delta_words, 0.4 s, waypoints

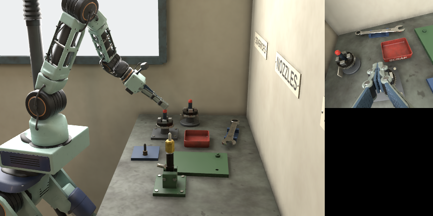R -1 503 1583, 75 66 -1, -1 0 -100, 0. Base. Camera 640, 0 31 95, 100 1 0

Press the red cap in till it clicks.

R down 13 tipaway 0 B500500500
